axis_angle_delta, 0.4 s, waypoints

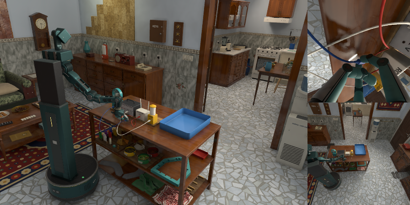R 198 -546 35, 42 -35 -84, 64 -54 55, 20, tips 0 30 106, 11 6 150, -11 6 150. Base. Camera -1513 -1457 1040, 87 32 -39, 36 -93 3

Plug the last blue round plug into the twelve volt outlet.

position: 4.3 1.0 4.7; rotation: -0.21 -0.30 0.93 11.5; gripper: 2.3; thumb: 0.0 0.0 0.0; index: -2.4 -1.4 -1.9; middle: 2.3 -1.4 -1.8
